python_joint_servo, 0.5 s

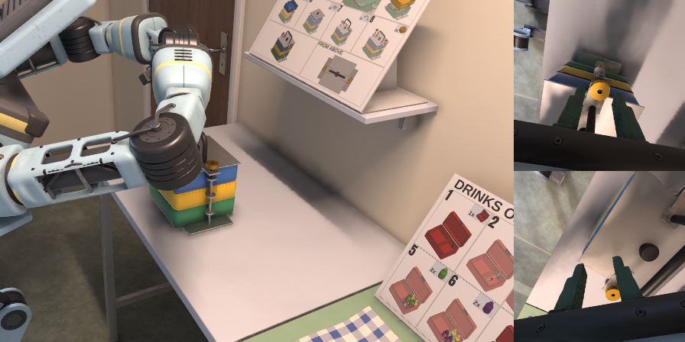R joints 142 38 -85 102 109 -103 -69, 487 -173 217, 0 0 -100, 70 72 0, 36. L joints 140 2 -87 66 -76 100 159, 550 -28 196, 0 0 -100, 100 6 0, 36. Torso joints 317. Base. Camera 46 -1097 711, 51 72 -48, 84 -54 9
right.servo_j([2.482, 0.665, -1.477, 1.772, 1.902, -1.803, -1.211])
right.gripper.move(0.036)
left.servo_j([2.436, 0.035, -1.527, 1.151, -1.327, 1.740, 2.774])
left.gripper.move(0.036)
torso.move(0.317)
base.move(0.000, 0.000, 0.000)

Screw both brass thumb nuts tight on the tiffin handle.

right.servo_j([2.471, 0.708, -1.509, 1.712, 1.859, -1.806, -2.050])
left.servo_j([2.436, 0.034, -1.527, 1.149, -1.327, 1.741, 2.773])
